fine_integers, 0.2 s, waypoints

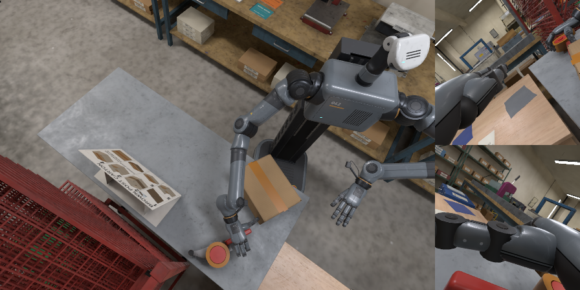R 685 -263 52, 36 36 -86, 77 40 49, 70, tips 118 -10 51, 26 69 115, 6 85 122, -16 80 117. L 434 109 170, 33 -12 -94, -88 33 -35, 28, tips 58 -103 74, 33 -143 97, 6 -153 102, -22 -141 101. Base. Camera 803 -440 1299, -42 -4 -91, -23 97 7
68475,-26330,5191,14525,25095,7650,6971,11784,-950,5094,2578,6887,11535,560,8455,12183,-1568,8044,11680,43363,10856,17015,-16524,23933,-4320,2840,5785,-10285,7418,3330,-14261,9671,560,-15289,10174,-2151,-14120,10100,0,0,0

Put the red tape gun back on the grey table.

68190,-26380,8793,14524,25097,7665,7625,11783,-997,5071,2578,7185,11833,560,9601,12274,-1667,8893,11784,43337,10880,17032,-16522,23930,-4321,2806,5860,-10276,7352,3283,-14279,9654,560,-15285,10179,-2152,-14427,9693,3,0,-5
